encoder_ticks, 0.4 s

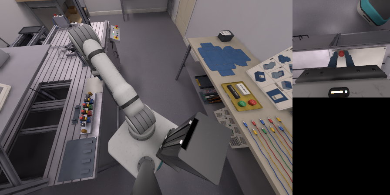R joints 15 54 84 0 42 -58, 658 -161 18, 0 0 -100, -68 73 0, 24. Torso joints 517. Base. Camera -39 96 734, 28 -40 -87, -82 -57 0
2219,2664,3009,2049,2520,1390,24,517,0,0,2048

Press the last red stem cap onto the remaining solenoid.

2219,2669,3009,2049,2514,1390,24,517,0,0,2048
